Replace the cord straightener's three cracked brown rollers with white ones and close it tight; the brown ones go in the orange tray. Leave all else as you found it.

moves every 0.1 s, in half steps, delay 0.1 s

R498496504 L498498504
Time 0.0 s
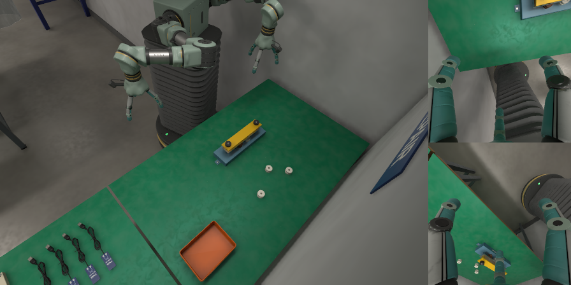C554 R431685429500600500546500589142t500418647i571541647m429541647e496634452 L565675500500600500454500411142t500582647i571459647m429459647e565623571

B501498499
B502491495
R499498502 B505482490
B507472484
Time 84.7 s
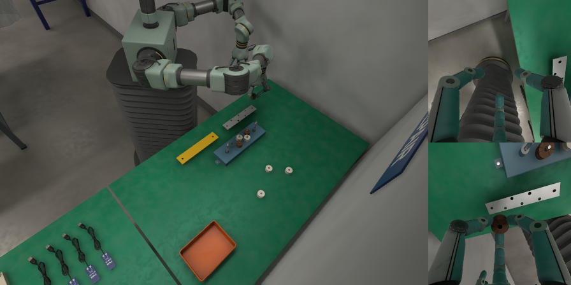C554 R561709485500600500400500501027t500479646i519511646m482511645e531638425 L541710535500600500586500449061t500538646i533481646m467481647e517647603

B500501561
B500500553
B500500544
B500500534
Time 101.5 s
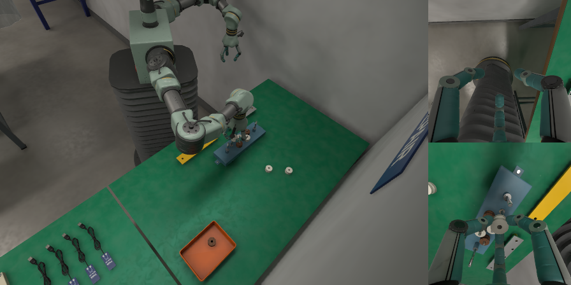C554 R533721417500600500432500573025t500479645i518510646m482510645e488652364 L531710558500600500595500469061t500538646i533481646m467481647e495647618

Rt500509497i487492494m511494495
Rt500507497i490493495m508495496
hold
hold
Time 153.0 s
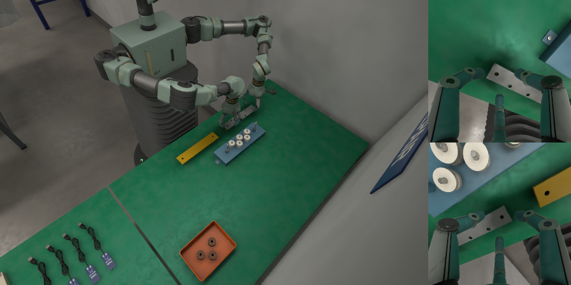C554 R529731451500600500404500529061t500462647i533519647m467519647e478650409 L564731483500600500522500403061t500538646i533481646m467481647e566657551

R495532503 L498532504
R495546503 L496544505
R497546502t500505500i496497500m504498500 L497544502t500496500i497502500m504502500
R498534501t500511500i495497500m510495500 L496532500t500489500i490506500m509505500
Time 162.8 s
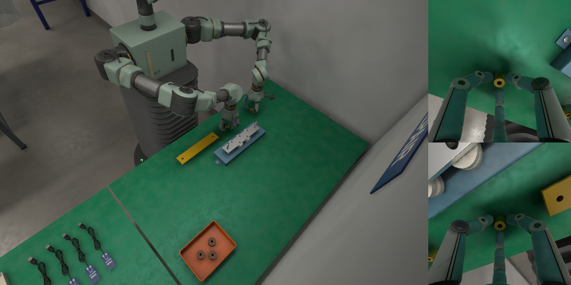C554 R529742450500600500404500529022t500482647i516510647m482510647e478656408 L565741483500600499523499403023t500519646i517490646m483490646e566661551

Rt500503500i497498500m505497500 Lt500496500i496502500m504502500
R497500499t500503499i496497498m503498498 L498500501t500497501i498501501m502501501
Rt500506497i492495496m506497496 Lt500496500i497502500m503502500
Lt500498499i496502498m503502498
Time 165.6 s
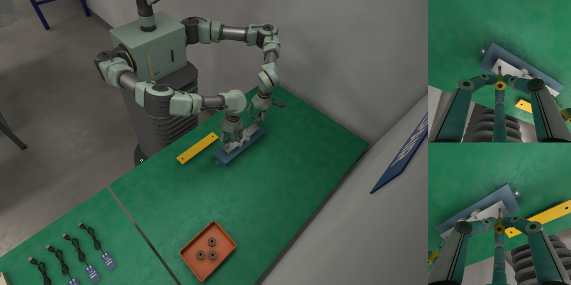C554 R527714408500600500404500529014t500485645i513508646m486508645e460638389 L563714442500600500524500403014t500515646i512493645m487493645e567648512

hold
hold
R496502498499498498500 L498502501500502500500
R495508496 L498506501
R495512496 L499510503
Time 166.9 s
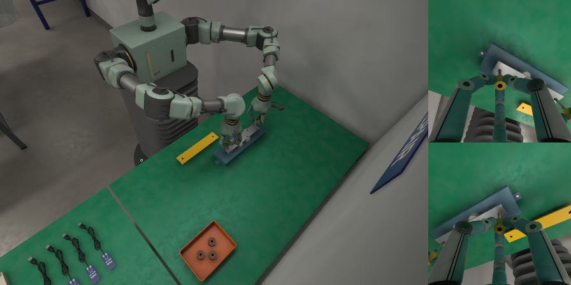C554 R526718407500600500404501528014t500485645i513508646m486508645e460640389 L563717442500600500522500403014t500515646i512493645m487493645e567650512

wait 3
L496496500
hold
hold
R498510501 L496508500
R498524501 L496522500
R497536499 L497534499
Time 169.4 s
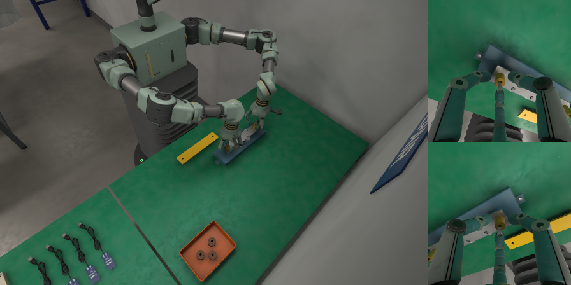C554 R527723407500600500404501528035t500475646i522513647m478513647e461643389 L563722442500600500522500403035t500525646i522487646m478487646e567653512

R475420497 L475422497
R451428494t500496500i503502500m496502500 L450428492t500505500i504498500m496497500
R414446488t500487500i511506500m489506500 L411448483t500513500i512494500m489493500
R381468481t500484500i513507500m487508500 L378468476t500516500i514492500m486492500
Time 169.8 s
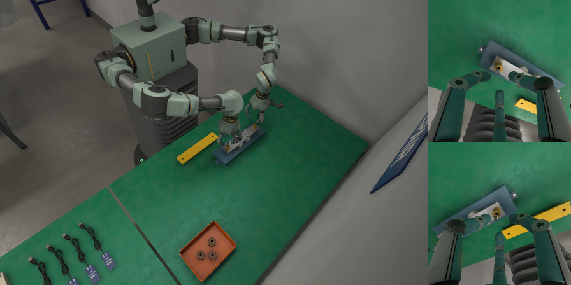C554 R522712407501600499404501528043t500470647i525515647m474515647e456635386 L558712441500600500522500403044t500530646i525485647m474485646e567647511

R358484479 L354484472m489494500
R347494477m494504500 L343492470
R346502478501500502500 L340500472
R347512480 L342508473
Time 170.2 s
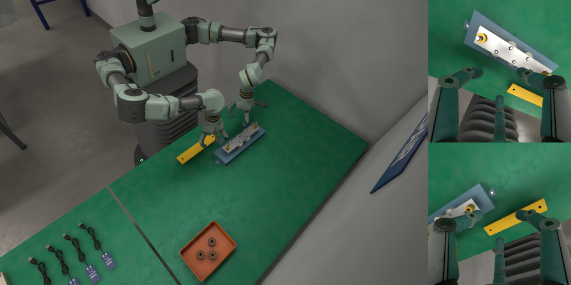C554 R501710403501600499404501528067t500458646i536521647m464521647e438632376 L536710437500600500522500403068t500542646i536479647m464479647e564647501

R356532483 L351528475
R370552483 L363548476
R394578487 L386576481
R420598490e455560474 L412598485
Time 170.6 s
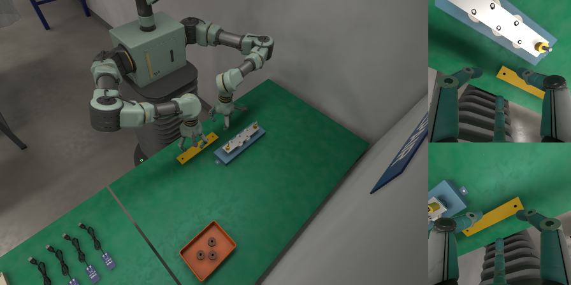C554 R481717400501600500404501528067t500458646i536521647m464521647e422635369 L516716433501600500522500403068t500542646i536479647m464479646e559652488

R447602496e479562482 L442604492
R471592499 L467596497
R485564503 L484568501
R493536504 L493538504
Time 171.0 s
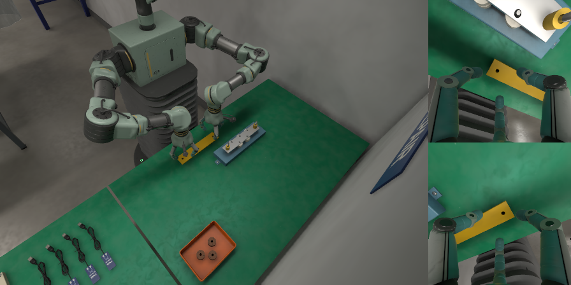C554 R475731399500600500404500528067t500458646i536521647m464521647e419643367 L509731431500600500522500403068t500542646i536479647m464479646e555662482

hold
L498504504
hold
hold
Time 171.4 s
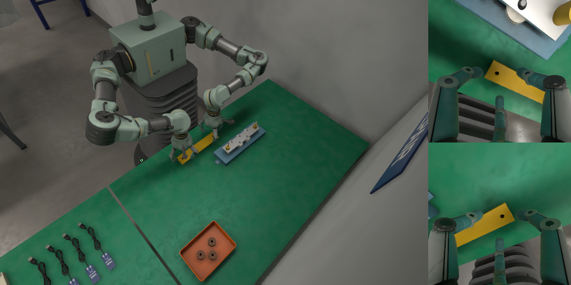C554 R474733399500600500404500528067t500458646i536521647m464521647e419645366 L508733432500600500522500403068t500542646i536479647m464479646e555664482

hold
hold
R502498503
L502496503
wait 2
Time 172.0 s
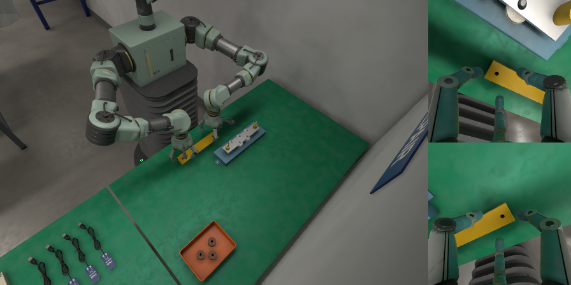C554 R475733399500600500404500528067t500458646i536521647m464521647e420645367 L508733432500600500522500403068t500542646i536479647m464479646e555664482

hold
L499498503
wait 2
R497514502 L498516504500498500500
R497532502 L497534502
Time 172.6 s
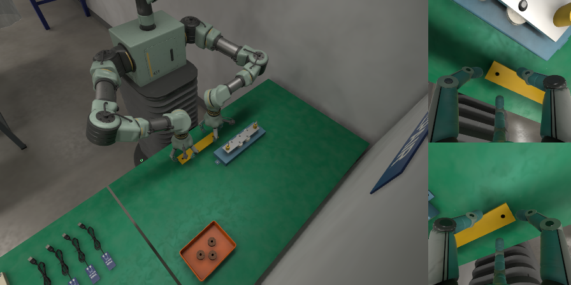C554 R475733399500600500404500528067t500458646i536521647m464521647e420645367 L509733432500600500522500403068t500542646i536479647m464479646e555664483

R497544502 L497546502
R498544501t500504500i496498500m504498500 L497546502498498501500t500496500i496502500m504502500
R498532501t500512500i490494500m510494500 L498534504t500488500i490506500m510506500
R498520501t500509500i493496500m507496500 L499520503i490506500
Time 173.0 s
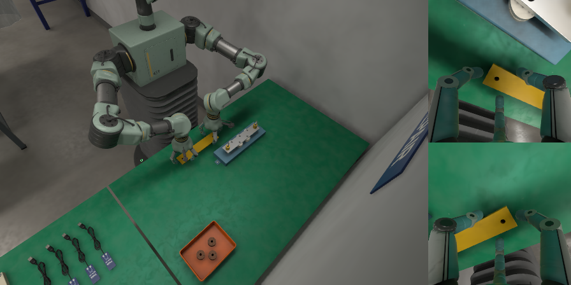C554 R474740399500600500404500528060t500462647i533519647m467519647e421649366 L508740432500600500524500403061t500538646i533481647m467481647e555668483

Rt500504499i494496498m506496498 L499510503t500496499i495503499m505503499
R498504504t500508498i489494496m511493496 Lt500494498i491505497m510506497
Rt500514495i483490493m518489493 Lt500488496i485508494m517511493
R499502503 Lt500487496i485508494
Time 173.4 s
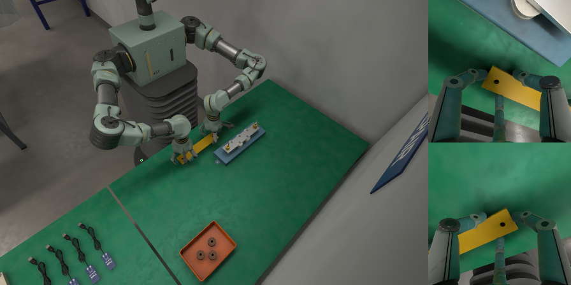C554 R474741399500600500404500528050t500466646i528516646m471518646e421650366 L508741432500600499524499403051t500534646i528484646m471483646e555669483

Rm516489494
R499500503 Lm515511494
Rm515488494
Li487508495m515512494
R499498503 L498498501
R499482503 L498482501
R499462503 L499462503
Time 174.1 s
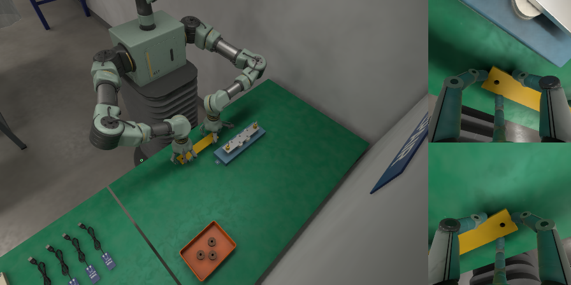C554 R474741399500600500404500529049t500466646i527515646m472518646e421650366 L508741432500600499524500403050t500534646i527484645m471483646e555669483

R502432503 L501432502
R508404505 L507404503
R524380508m515487494 L523382507
R544368512 L543368511i487507495m514513494
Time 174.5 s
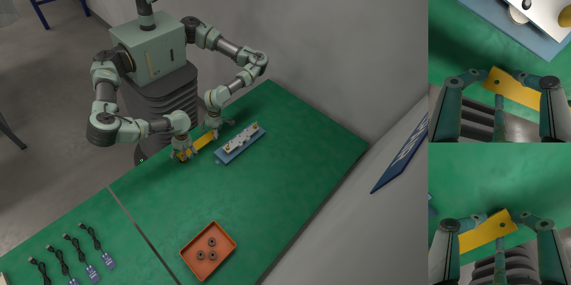C554 R475730399500600500404500529049t500466646i527515646m472517646e419643367 L509730432500600499524499403050t500534646i527485645m471483646e556662484

R573372517 L572374516
R599388522 L599390522
R626416526 L625418524
R643442530 L642444528
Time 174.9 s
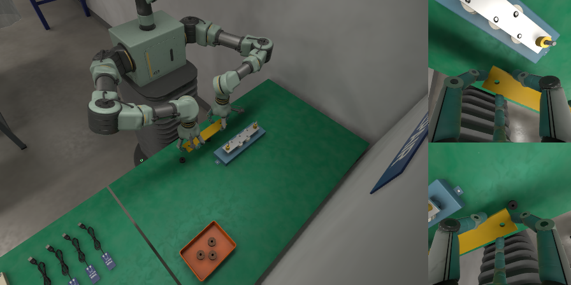C554 R487713401500600500404500528049t500466646i527515646m471517646e428633371 L521713434500600499524499403050t500534646i527484645m471483646e561649493

R651468532500502500500 L651468529
R655482531 L655484531
R656492533 L657492530
R651500532m514486494 L651500529502502499500
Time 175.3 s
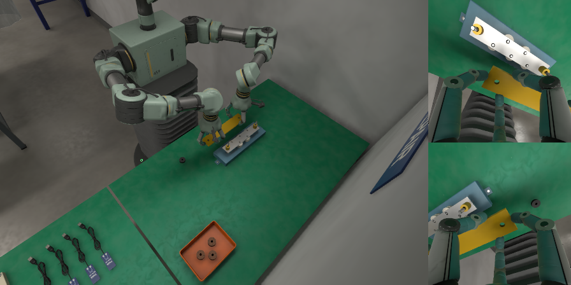C554 R510709405499600500404499529049t500466646i527515646m471517646e447632380 L544709438499600499524500403050t500534646i527484645m471483646e565645506

R624516527499500498500 L625516524m514514494
R591534520 L591534520
R553542511 L551544513
R524540504 L522540505
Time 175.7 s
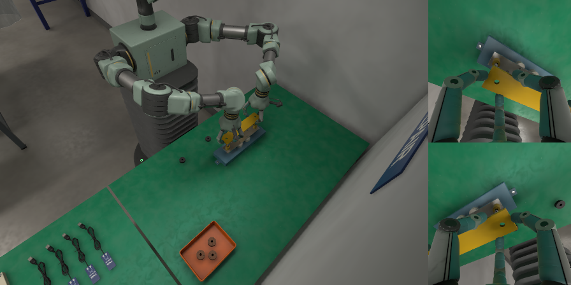C554 R527713409499600500404499529049t500466646i527515646m471517646e461637390 L561713442499600500523500403050t500534646i527484645m471483646e567647512

L504528500
hold
hold
R497500502
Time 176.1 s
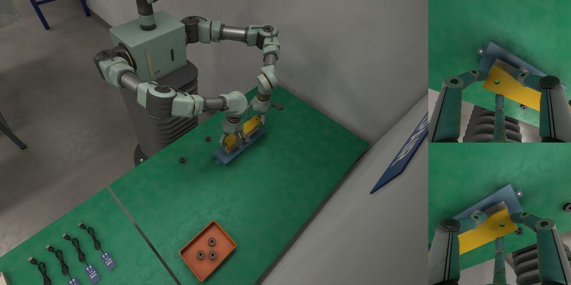C554 R528716409500600500404500529049t500466646i527515646m471517646e462640390 L562717442499600500523500403050t500534646i527484645m471483646e567649512

hold
Ri486493495m514485494
Lt500487496i488507496m513515494
R496500500 L494500499
R494504499 L493502497500498500500
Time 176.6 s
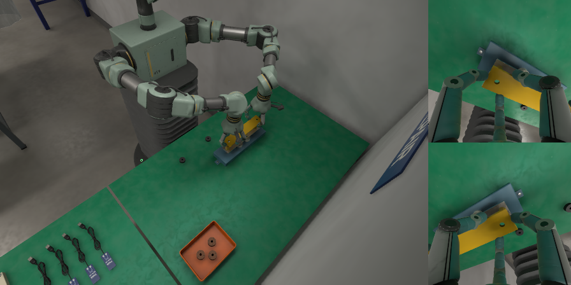C554 R528717409500600500404500529049t500466646i527515646m471517646e462640390 L562717442499600500523500403050t500534646i527485645m471484646e567649512

R493510500 L495506496
R494514499 L495510496
R496514500 L496514498
R496514500 L494514499
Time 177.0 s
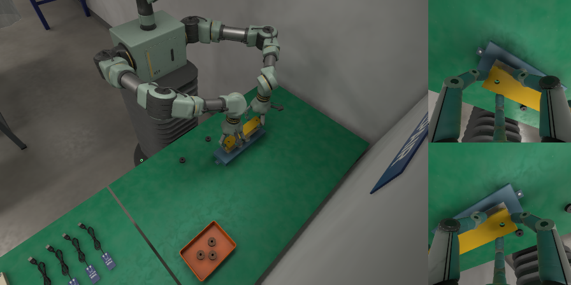C554 R527719409500600500404500529049t500466646i527515646m471517646e462641390 L562718441499600500523500403050t500534646i527485646m471483646e567650511

R496510500 L496512500
hold
hold
hold
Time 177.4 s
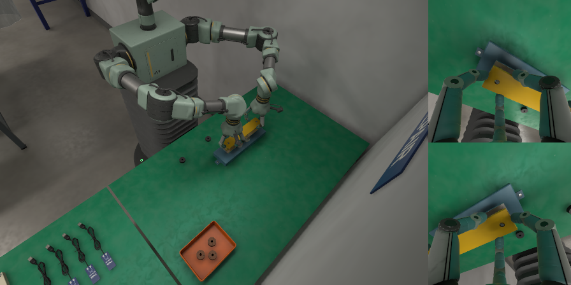C554 R527720409500600500404500529049t500466646i527515646m471517646e462642390 L562720441499600500523500403050t500534646i527485646m471483646e567651511

hold
R497506502 L496504498
R497514502 L496512498
R498522501 L497520499
R498522501t500511497i490494497m511490496 L496522500t500490497i491504497m511510495
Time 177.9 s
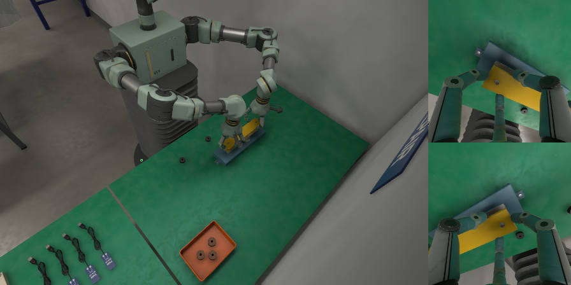C554 R527722409500600500404500529049t500466646i527515646m471516646e462643390 L562722441499600500523500403050t500534646i527485646m471483646e567652511

R498516501t500504499i497498499m504496499 L496516500t500497499i497501499m504504499
Rt500499500i501500500m499500500 L496510500t500501500i501500500m499500500
R496504500t500498500i502501500m498501500 Lt500502500i502499500m498499500
R496500500t500497500i502501500m497501500 Lt500503500i502499500m497499500
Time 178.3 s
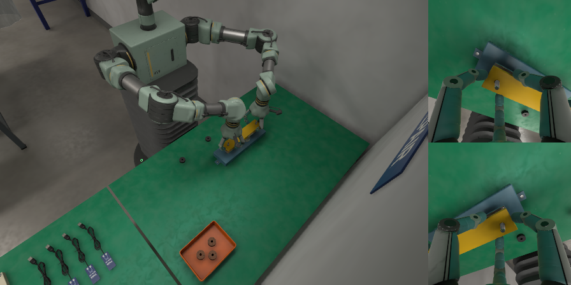C554 R527724409500600500404500529053t500464646i529516646m469518646e462645390 L562724441499600500524500403054t500536646i529484646m470482646e567653511

Rt500496500i503502500m496501500 Lt500504500i503498500m496499500
Rt500494500i507504500m495502500 Lt500506500i506496500m495498500
Rt500496500 Lt500504500
Rm497502500 Lt500502501i504497501
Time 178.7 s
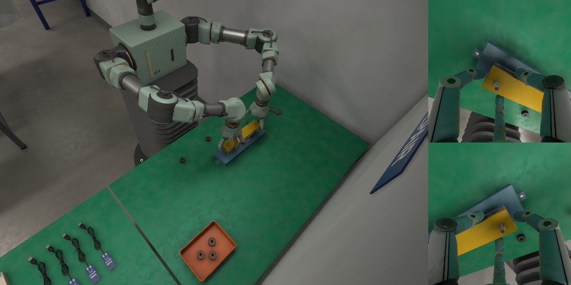C554 R527725409500600500404500529064t500459646i534519646m465520646e462645390 L562724441499600500524500403064t500541646i534481646m465480646e567653511

Li502498501
hold
L496496500
R494498499
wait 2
L496496500
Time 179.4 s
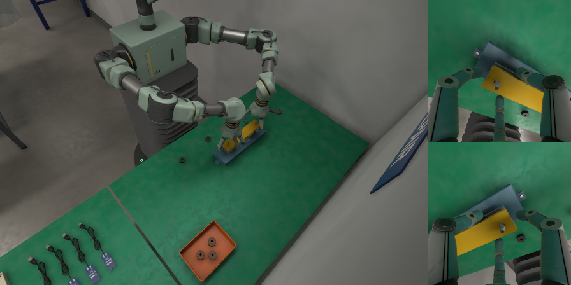C554 R527725409500600500404500529067t500458646i536520646m464520646e462645390 L562724441499600500524500403067t500541647i536479647m464480646e567653511

R496496500
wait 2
R496478500
R496458500
R496442500
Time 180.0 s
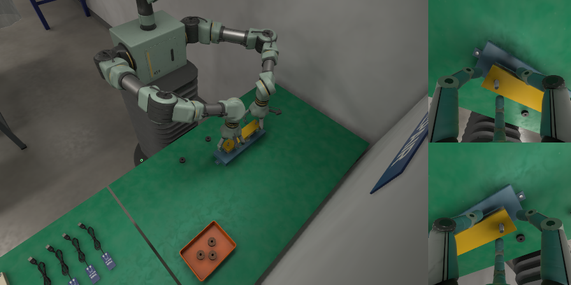C554 R527724409500600500404500529067t500458646i536520646m464520646e462644389 L561724441499600500524500403067t500541647i536479647m464480646e567653511

R496438500500496500500 L497494499
R483436499500478500500 L497478499
R468438494500454500500t500503500i497499500m503499500 L497458499
R449450490500424500500t500511500i490495500m510495500 L497444499
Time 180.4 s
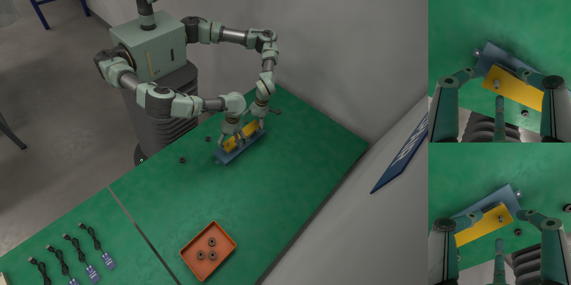C554 R526715409500600500403500525067t500458646i536520646m464520646e460637389 L562723441499600500524500403067t500541647i536479647m464480646e567652511

R433468488500402500500 L493438500500498500500
R423484488500386500500t500503500i495497500m505497500 L477436498500480500500
R419494485500378500500t500501500 L458438494500458500500t500495500i496502500m503501501
R418498486501374502500t500502500i498498500m502499500 L429450489502428499500t500489500i490506500m510505501
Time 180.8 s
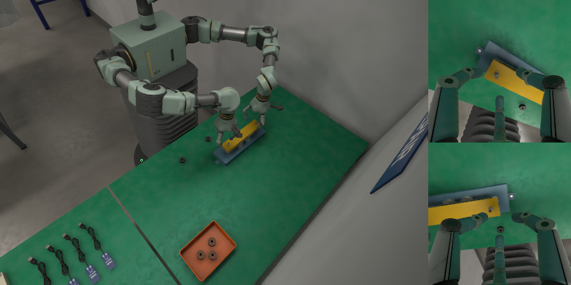C554 R517710407500600499403500478049t500467646i528516646m472516646e452632384 L560715441499600499527500404067t500541647i536479647m464480646e567648511

R418498486501374502500t500509498i490494497m509495497 L405468485502402499500t500496499i495503499m505502500
R418496486501374502500t500500501i499500500m501500500 L389484483502384499500t500497500i498501500m502501500
R418498486500374500500t500505499i493496498m507496498 L381494481500376500500t500499500i499501500m502501500
R417498485500374500500t500498501i504502502m497501502 L378498481500372500500t500492499i492505498m508505498
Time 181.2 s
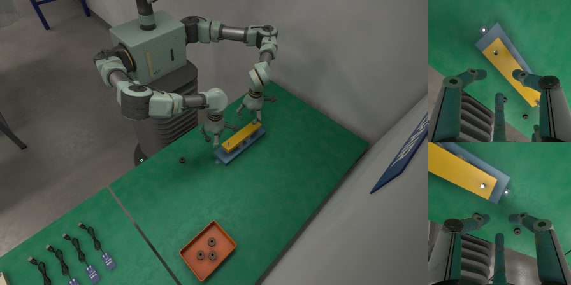C554 R506710405500600500435500424039t500471646i523513645m476514645e442629378 L548710439500600500568500427054t500535647i530482646m470482647e566649506

R418498486500374500500e454492480 L377500482500372500500t500497500i497502500m503502500e480550435
R418502486499374503500e441478478 L377506482501370502500t500496499i496503499m505503499
R419506485499374503500 L377516482499372503500t500492498i490506497m510506497
R419514485501374502500 L381538481498374501500t500500501i500500501m500500501
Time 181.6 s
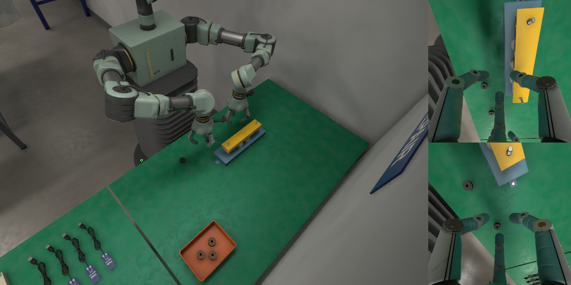C554 R494710402500600499494499400043t500471646i526514647m474514647e433626375 L530710436500600500598500483043t500529646i525486646m475485646e563656496

R419522485501374502500 L389560483498382501500t500502501
R420538487500374500500 L408584486500400500500m494497502
R421556489500376500500 L427600490501422502500
R430580490500390500500 L451602494500448500500
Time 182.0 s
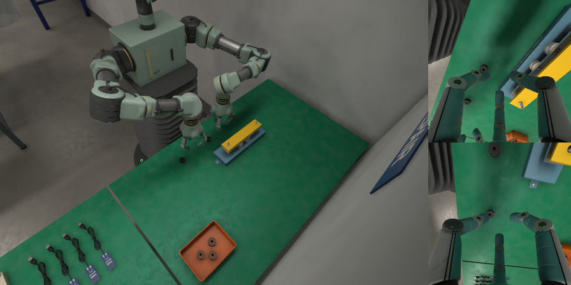C554 R482714400500600499555499416043t500470646i526515647m474514647e424626371 L514719433500600500592500539043t500529647i525486647m475486647e557669487

R441596493501408502500 L470594498498470501500
R459600495501436502500 L486566500
R475590497500460500500
R487564501 L499514503500498500500
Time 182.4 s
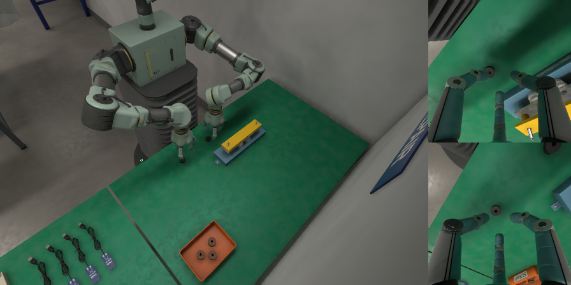C554 R474728398500600500586500450043t500470646i526515647m474514647e422634369 L509733432500600500584500555044t500530647i525485647m474485647e554679486

hold
hold
hold
hold
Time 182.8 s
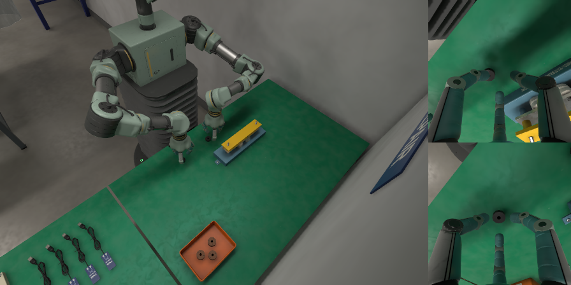C554 R473734398500600500589500455043t500470646i526515647m474514647e422637368 L510734432500600500583500555044t500530647i525485647m474485647e554679486

hold
L498498501
hold
R502498503
L499500503
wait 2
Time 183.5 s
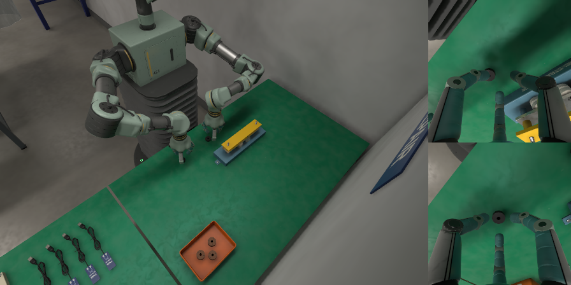C554 R473735398500600500589500455043t500470646i526515647m474514647e423637368 L509734432500600500583500555044t500530647i525485647m474485647e554679486

hold
hold
R497514499 L480494499
R495532496 L462494493
R493544497e504542495 L457508492
